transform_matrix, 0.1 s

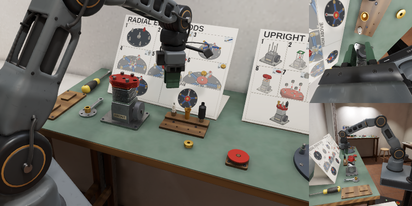R 546 92 135, -1 -1 -100, -54 -84 1, 26. Base. Camera -5 -469 488, 57 66 -48, 76 -65 2
matrix: 0.839 -0.544 -0.006 0.546 -0.544 -0.839 -0.006 0.092 -0.002 0.008 -1.000 0.135; gripper: 0.026
base: 0.000 0.000 0.000

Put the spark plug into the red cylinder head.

matrix: 0.847 -0.532 0.006 0.556 -0.532 -0.847 -0.008 0.087 0.009 0.004 -1.000 0.102
